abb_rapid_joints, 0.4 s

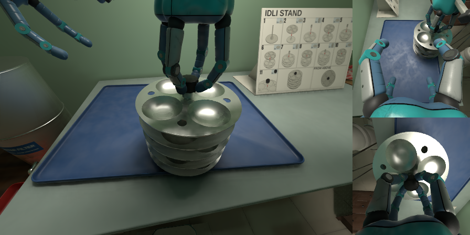R joints 79 30 -66 115 85 -98 137, 334 -46 174, 1 0 -100, 79 -62 1, 25, tips 0 -19 123, 19 0 122, 0 19 122, -19 0 122. L joints 74 69 -72 108 -47 46 -101, 438 131 243, -2 -78 -62, -72 -42 55, 114, tips 0 64 123, 63 0 123, 0 -64 123, -64 0 123. Torso joints 488. Base. Head -6 42. Camera 159 -9 258, 74 -8 -67, -10 -99 0
T_ROB_R: MoveAbsJ [78.6,29.6,-65.5,115.3,84.7,-98.0,137.2], vmax, fine, tool0;
T_ROB_R: g_MoveTo 24.5;
T_ROB_R: Set_thumb [0.0,-18.7,122.6];
T_ROB_R: Set_index [18.7,0.0,122.1];
T_ROB_R: Set_middle [0.0,19.3,122.4];
T_ROB_R: Set_ring [-19.4,0.0,121.8];
T_ROB_L: MoveAbsJ [73.9,69.5,-71.8,108.2,-47.3,46.5,-101.1], vmax, fine, tool0;
T_ROB_L: g_MoveTo 113.7;
T_ROB_L: Set_thumb [0.0,63.5,123.4];
T_ROB_L: Set_index [63.4,0.0,123.2];
T_ROB_L: Set_middle [0.0,-63.6,123.2];
T_ROB_L: Set_ring [-63.8,0.0,123.3];
Set_torso [487.7];
Set_base [0.0,0.0,0.0];
Set_head [-6.0,42.1];

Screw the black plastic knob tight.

T_ROB_R: MoveAbsJ [79.2,30.1,-65.9,115.6,85.2,-97.5,166.2], vmax, fine, tool0;
T_ROB_R: g_MoveTo 9.8;
T_ROB_R: Set_thumb [0.0,3.0,110.2];
T_ROB_R: Set_index [-10.7,0.0,103.5];
T_ROB_R: Set_middle [0.0,-11.3,102.9];
T_ROB_R: Set_ring [8.7,0.0,104.8];
T_ROB_L: MoveAbsJ [74.1,69.5,-71.8,108.2,-47.3,46.5,-100.9], vmax, fine, tool0;
T_ROB_L: g_MoveTo 113.4;
T_ROB_L: Set_thumb [0.0,63.6,123.6];
T_ROB_L: Set_index [63.7,0.0,123.1];
T_ROB_L: Set_middle [0.0,-63.3,123.3];
T_ROB_L: Set_ring [-63.6,0.0,123.4];
Set_torso [486.6];
